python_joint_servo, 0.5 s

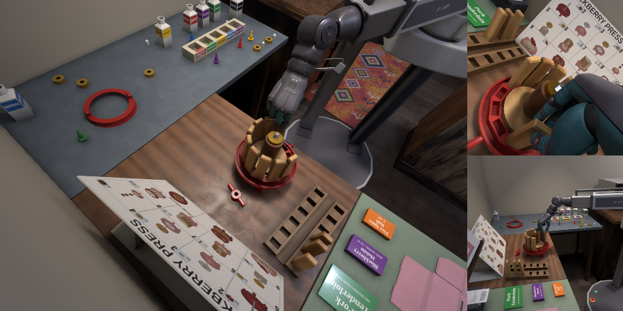R joints 45 85 98 25 -57 -45, 568 -403 164, -1 1 -100, 99 -14 -1, 8, tips 15 33 122, 24 56 121, 6 57 123, -8 30 73, -17 29 64. Torso joints 718. Base. Camera 1023 -443 641, -53 -9 -85, -33 94 10
arm.servo_j([0.778, 1.480, 0.098, 0.436, -0.999, -0.789])
arm.gripper.move(0.008)
arm.move_thumb(0.015, 0.033, 0.122)
arm.move_index(0.024, 0.056, 0.121)
arm.move_middle(0.006, 0.057, 0.123)
arm.move_ring(-0.008, 0.030, 0.073)
arm.move_little(-0.017, 0.029, 0.064)
torso.move(0.718)
base.move(0.000, 0.000, 0.000)

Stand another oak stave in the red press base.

arm.servo_j([0.777, 1.490, 0.097, 0.433, -1.008, -0.782])
arm.gripper.move(0.014)
arm.move_thumb(0.015, 0.029, 0.122)
arm.move_index(0.024, 0.060, 0.123)
arm.move_middle(0.006, 0.061, 0.123)
arm.move_little(-0.016, 0.029, 0.064)
